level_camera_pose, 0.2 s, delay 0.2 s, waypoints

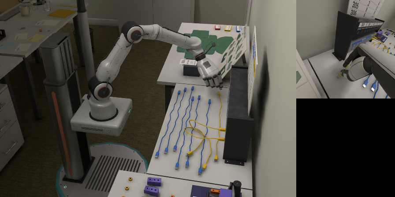R 392 1077 1751, 37 93 5, 27 -5 -96, 2, tips 21 50 177, 23 84 178, 9 62 105, -14 57 94, -31 55 85. Base. Camera 1144, -2 55 83, 100 3 0
R598769688537593505527495404002t500500500i500500500m500500500r500500500l500500500 B500500500

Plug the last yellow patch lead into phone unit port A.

R598772689546589497493500400002i500501500r500500501l501500500
